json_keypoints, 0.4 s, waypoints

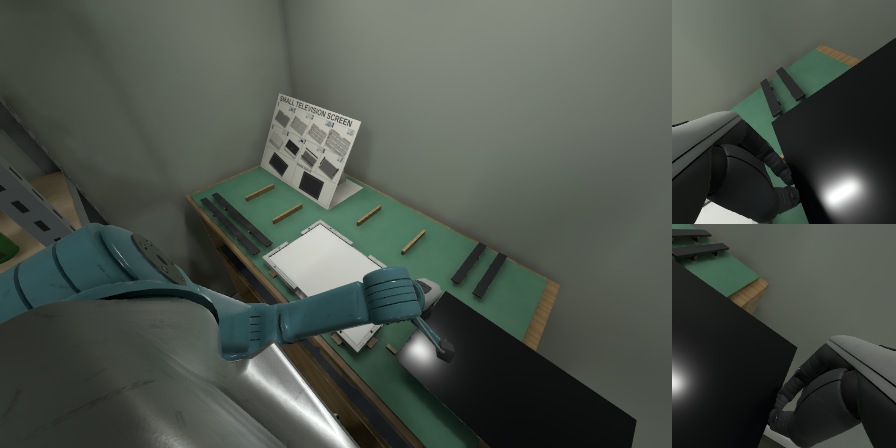R 412 -233 62, 3 12 -99, 100 -9 2, 0, tips 13 41 122, 16 55 124, 7 44 72. L 414 97 63, 3 -13 -99, -100 -8 -2, 0, tips 12 -40 123, 16 -58 125, 7 -44 70. Base. Head 45 43. Camera 124 58 555, 52 51 -69, 71 -71 0
{"right": {"points": [408.3, -247.5, 180.9, 401.6, -231.7, 61.7, 421.6, -233.4, 62.0], "thumb": [13.3, 40.7, 122.3], "index": [16.4, 54.9, 124.1], "middle": [6.7, 44.0, 72.2]}, "left": {"points": [410.3, 112.7, 182.0, 403.6, 96.3, 62.9, 423.5, 97.9, 63.3], "thumb": [12.3, -39.7, 123.1], "index": [15.9, -57.8, 124.9], "middle": [6.5, -43.9, 70.1]}, "base": [0.0, 0.0, 0.000], "head": [0.783, 0.755]}

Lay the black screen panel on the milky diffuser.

{"right": {"points": [422.4, -153.0, 182.0, 415.8, -136.0, 63.0, 435.8, -137.5, 63.3], "thumb": [15.5, 44.0, 121.8], "index": [16.6, 50.6, 122.8], "middle": [6.7, 44.1, 67.7]}, "left": {"points": [424.6, 195.5, 182.2, 417.9, 177.9, 63.3, 437.8, 179.2, 63.6], "thumb": [15.4, -35.8, 124.0], "index": [15.8, -57.5, 124.4], "middle": [6.5, -43.9, 71.3]}}
